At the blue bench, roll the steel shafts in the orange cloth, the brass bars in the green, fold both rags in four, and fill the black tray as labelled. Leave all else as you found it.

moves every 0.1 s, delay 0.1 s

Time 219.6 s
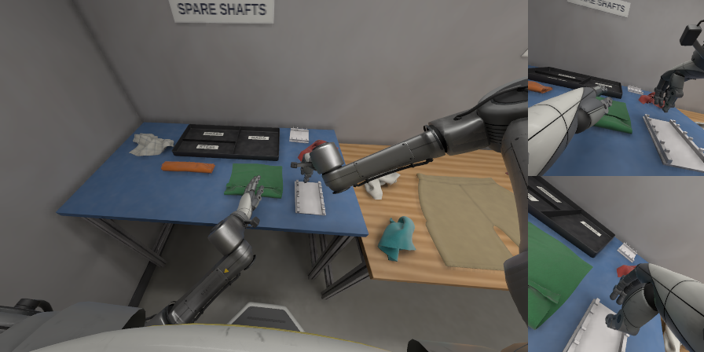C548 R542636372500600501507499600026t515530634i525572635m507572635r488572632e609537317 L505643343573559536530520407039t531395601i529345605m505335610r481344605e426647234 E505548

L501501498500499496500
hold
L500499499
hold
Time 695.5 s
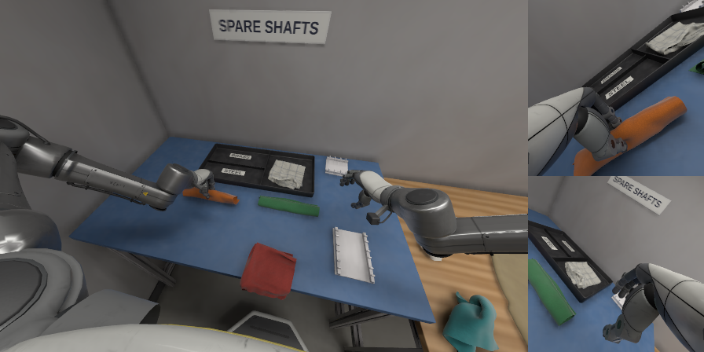C546 R571615341494594533483466593060t512513634i525589635m507589636r489590632e648535266 L442648368501600504480504402014t514474635i526445636m504443638r489441630e373545311 E512546

Lt507451480
Lt507451480m501519490r500501500
Lt507451480
Lt507451480
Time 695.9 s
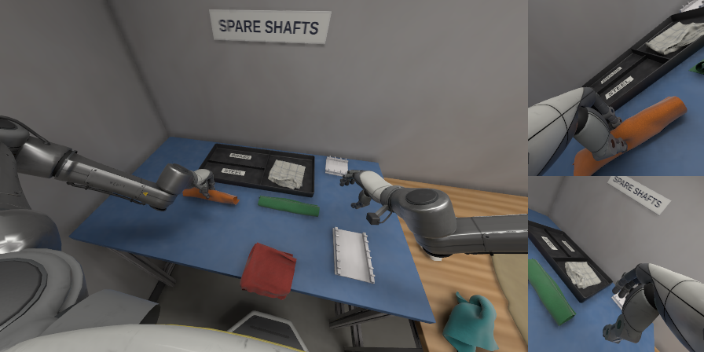C546 R571615341494594533483466593060t512513634i525589635m507589636r489590632e648535266 L442648368501600504480504402014t514474635i526445636m506442638r489441630e373545311 E512546

Lt507451479r500502500
Lt507451479
Lt507451479r500503499
Lt507451479
Lt507451479r500503499
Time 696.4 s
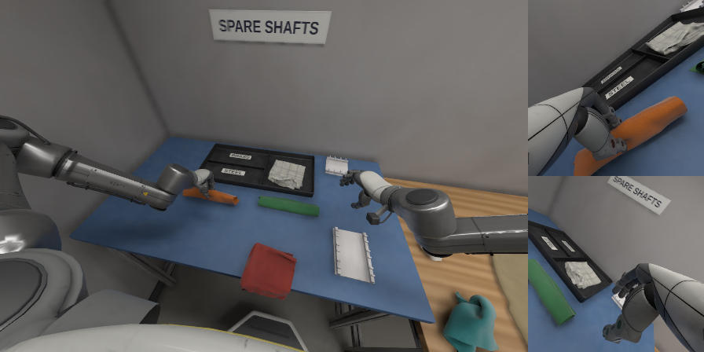C546 R571615341494594533483466593060t512513634i525589635m507589636r489590632e648535266 L442648368501600504480504402014t514474635i526445636m506442639r489441630e373545311 E512546

Lt507451479
Lt507451479
Lt507451479
Lt507451479r500503499
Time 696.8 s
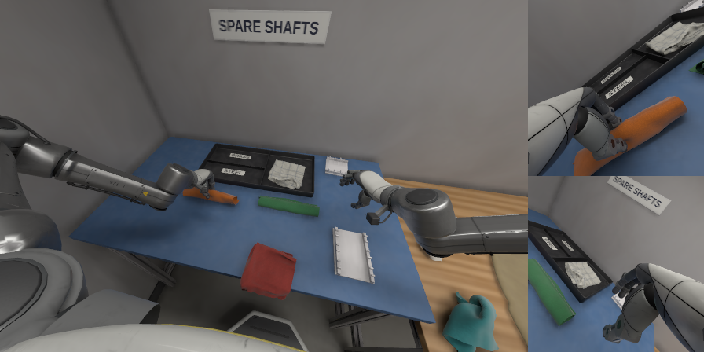C546 R571615341494594533483466593060t512513634i525589635m507589636r489590632e648535266 L442648368501600504480504402014t514474635i526445636m506442639r489441630e373545311 E512546

Lt507451479
Lt507451479
Lt507451479
Lt507451479
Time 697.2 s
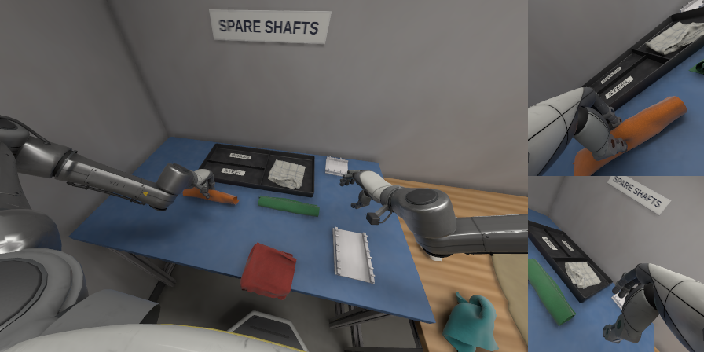C546 R571615341494594533483466593060t512513634i525589635m507589636r489590632e648535266 L442648368501600504480504402014t514474635i526445636m506442638r489442630e373545311 E512546

Lt507451479
Lt507451479
Lt507451479
Lt507451479
Lt507451479
Lt507451479
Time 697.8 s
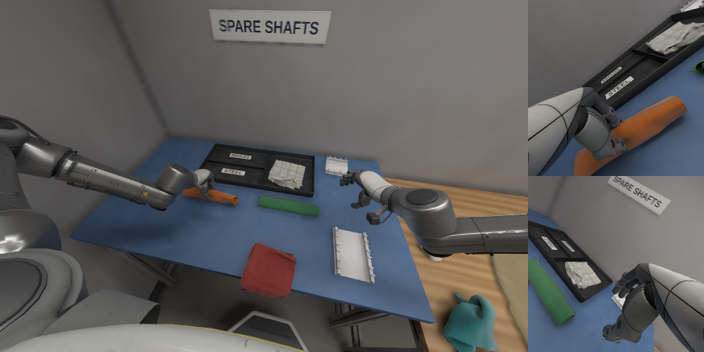C546 R571615341494594533483466593060t512513634i525589635m507589636r489590632e648535266 L442648368501600504480504402014t514474635i526445636m506443638r489442630e373545311 E512546

Lt507451479
Lt507451479
Lt507451479
Lt507451479
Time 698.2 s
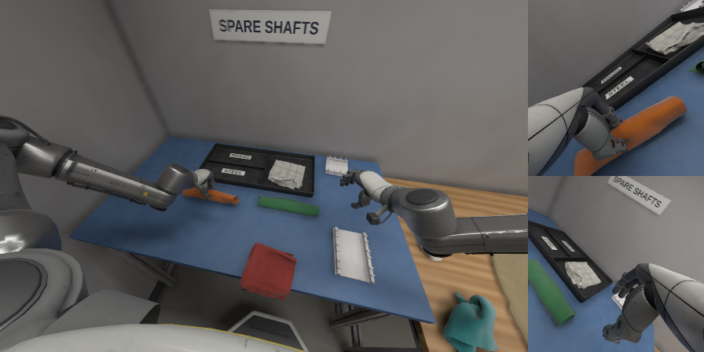C546 R571615341494594533483466593060t512513634i525589635m507589636r489590632e648535266 L442648368501600504480504402014t514474635i526445636m506443638r489442630e373545311 E512546

Lt507451479
Lt507451479
Lt507451479
Lt507451479
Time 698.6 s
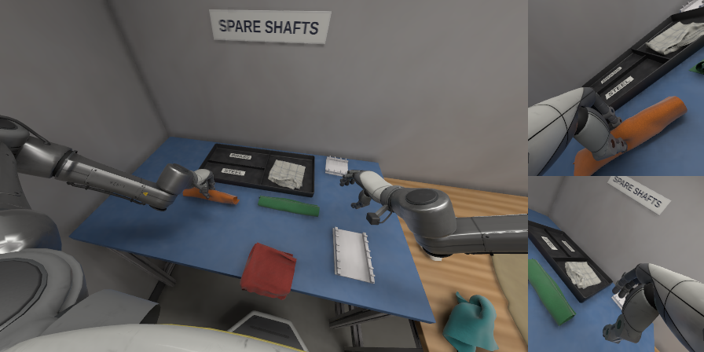C546 R571615341494594533483466593060t512513634i525589635m507589636r489590632e648535266 L442648368501600504480504402014t514474635i526445636m506443638r489442630e373545311 E512546

Lt507451479
Lt507451479
Lt507451479
Lt507451479
Lt507451479
Lt507451479
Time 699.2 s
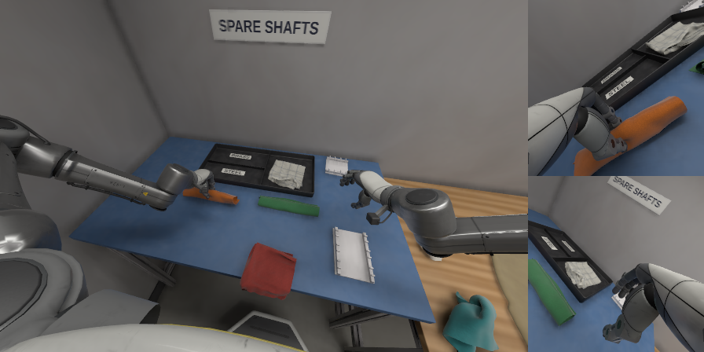C546 R571615341494594533483466593060t512513634i525589635m507589636r489590632e648535266 L442648368501600504480504402014t514474635i526445636m506443638r489442630e373545311 E512546

Lt507451479
Lt507451479
Lt507451479
Lt507451479
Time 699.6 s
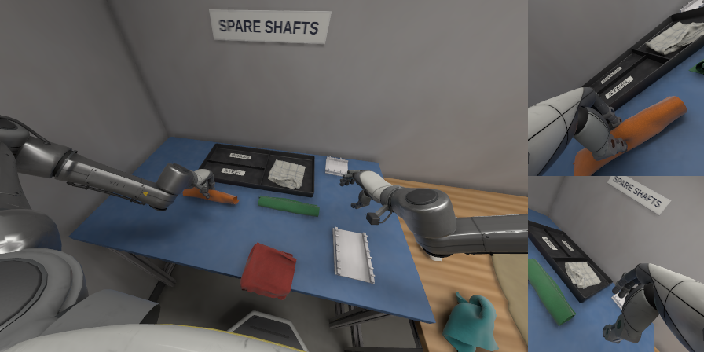C546 R571615341494594533483466593060t512513634i525589635m507589636r489590632e648535266 L442648368501600504480504402014t514474635i526445636m506443638r489442630e373545311 E512546

Lt507451479
Lt507451479
Lt507451479
Lt507451479
Lt507451479
Lt507451479
Lt507451479
Lt507451479
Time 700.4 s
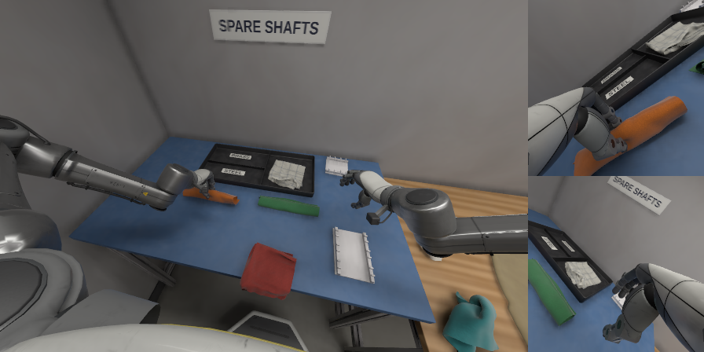C546 R571615341494594533483466593060t512513634i525589635m507589636r489590632e648535266 L442648368501600504480504402014t514474635i526445636m506443638r489442630e373545311 E512546

Lt507451479
Lt507451479
Lt507451479
Lt507451479
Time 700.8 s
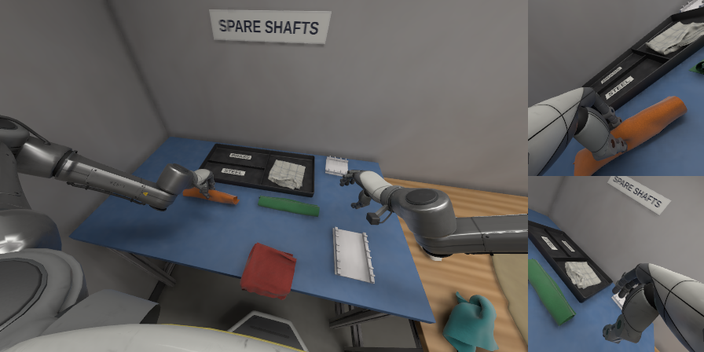C546 R571615341494594533483466593060t512513634i525589635m507589636r489590632e648535266 L442648368501600504480504402014t514474635i526445636m506443638r489442630e373545311 E512546

Lt507451479
Lt507451479
Lt507451479
Lt507451479
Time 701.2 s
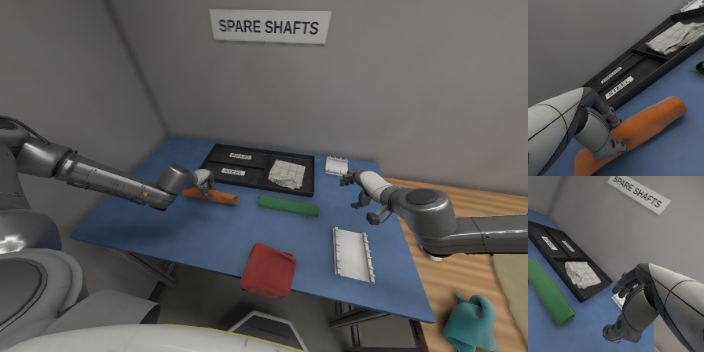C546 R571615341494594533483466593060t512513634i525589635m507589636r489590632e648535266 L442648368501600504480504402014t514474635i526445636m506443638r489442630e373545311 E512546

Lt507451479
Lt507451479
Lt507451479
Lt507451479
Lt507451479
Lt507451479
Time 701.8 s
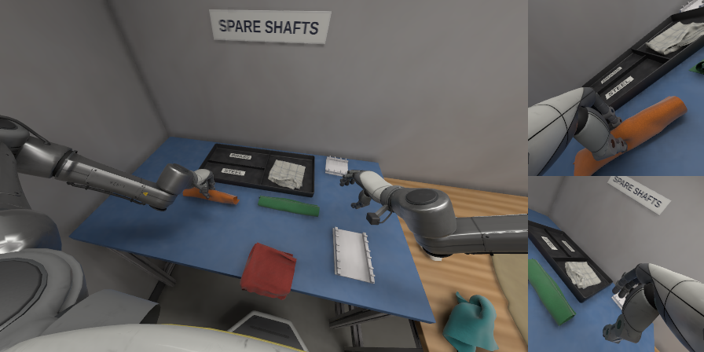C546 R571615341494594533483466593060t512513634i525589635m507589636r489590632e648535266 L442648368501600504480504402014t514474635i526445636m506443638r489442630e373545311 E512546

Lt507451479
Lt507451479
Lt507451479
Lt507451479
Lt507451479
Lt507451479
Lt507451479
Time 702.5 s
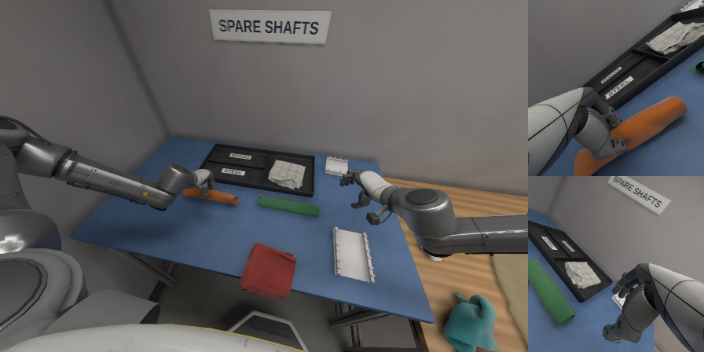C546 R571615341494594533483466593060t512513634i525589635m507589636r489590632e648535266 L442648368501600504480504402014t514474635i526445636m506443638r489442630e373545311 E512546

Lt507451479
Lt507451479
Lt507451479
Lt507451479
Lt507451479
Lt507451479
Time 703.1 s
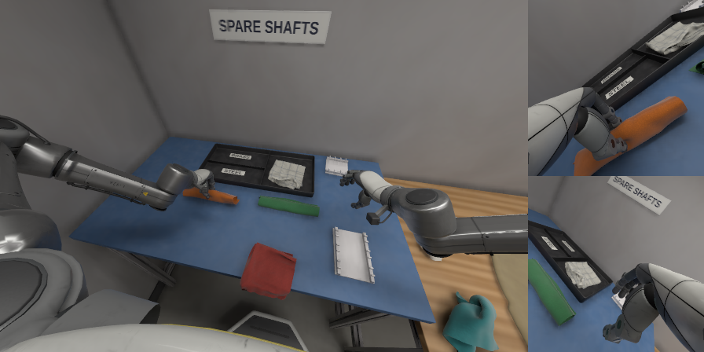C546 R571615341494594533483466593060t512513634i525589635m507589636r489590632e648535266 L442648368501600504480504402014t514474635i526445636m506443638r489442630e373545311 E512546

Lt507451479
Lt507451479
Lt507451479
Lt507451479
Lt507451479
Lt507451479
Lt507451479
Lt507451479
Lt507451479
Lt507451479
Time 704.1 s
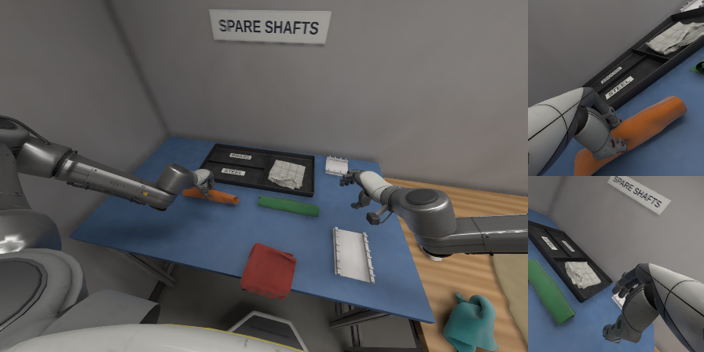C546 R571615341494594533483466593060t512513634i525589635m507589636r489590632e648535266 L442648368501600504480504402014t514474635i526445636m506443638r489442630e373545311 E512546

Lt507451479
Lt507451479
Lt507451479
Lt507451479
Lt507451479
Lt507451479
Lt507451479
Lt507451479
Lt507451479
Lt507451479
Lt507451479
Lt507451479
Lt507451479
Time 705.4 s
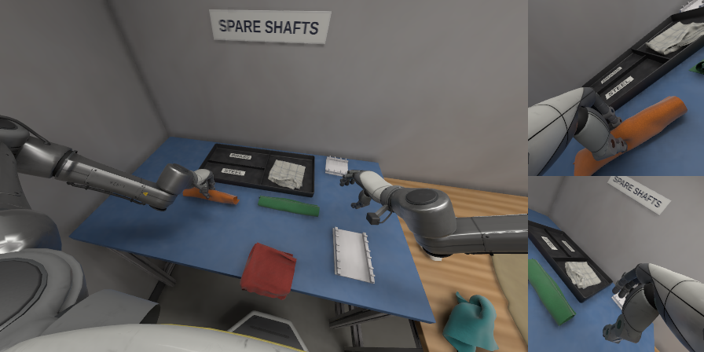C546 R571615341494594533483466593060t512513634i525589635m507589636r489590632e648535266 L442648368501600504480504402014t514474635i526445636m506443638r489442630e373545311 E512546

Lt507451479
Lt507451479
Lt507451479
Lt507451479
Lt507451479
Lt507451479
Lt507451479
Lt507451479
Lt507451479
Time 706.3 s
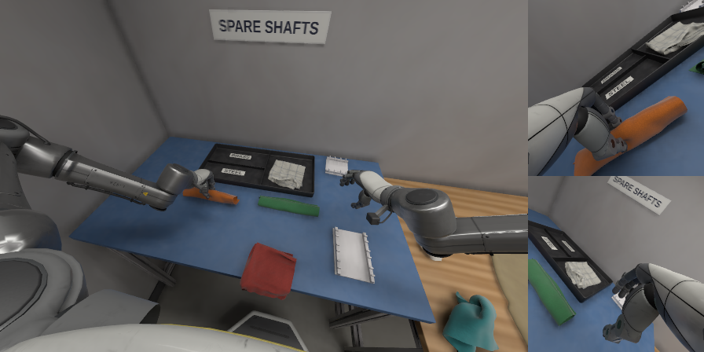C546 R571615341494594533483466593060t512513634i525589635m507589636r489590632e648535266 L442648368501600504480504402014t514474635i526445636m506443638r489442630e373545311 E512546

Lt507451479
Lt507451479
L501495498t507451479
L501493499t507451479
L501491500t507451479
L501488500t507451479r500503499
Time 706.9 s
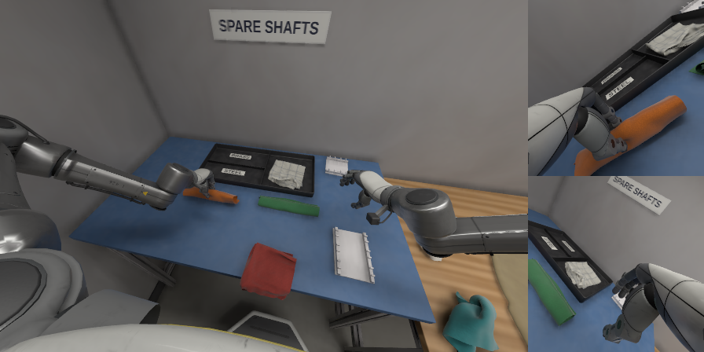C546 R571615341494594533483466593060t512513634i525589635m507589636r489590632e648535266 L442647369501600504480504402014t514474635i526445636m506443639r489442630e373544311 E512546

L501486500t507451479e503489502
L501483500t507451479r500503499
L502482501t507451479r500503499
L503482503t507451479
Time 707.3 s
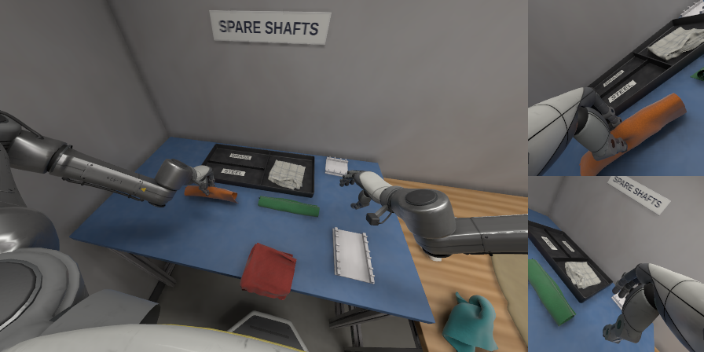C546 R571616341494594533483466593060t512513634i525589635m507589636r489590632e648535266 L443643369501600504480504402014t514474635i526445636m506442639r489443630e373541310 E512546

L504482505t507450479r500503499
L505483507t507450479
L506485509t507450479
L507487512t507450479
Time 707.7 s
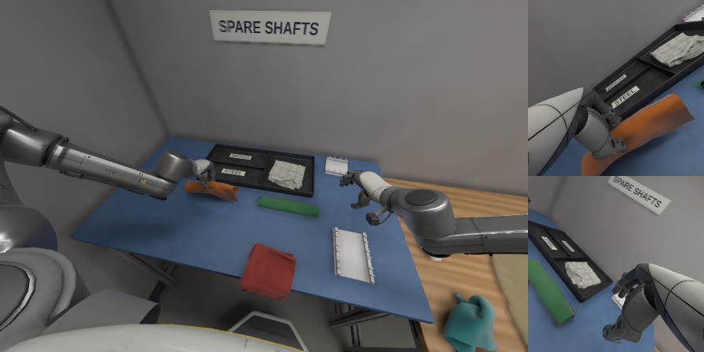C546 R571616341494594533483466593060t512513634i525589635m507589636r489590632e648535266 L444637373501600504480504402014t514474635i526445636m506442639r488443630e374537311 E512546

L508488514t507450479
L510489516t507450479
L511491517t507450479
L511493518t507450479e516496515
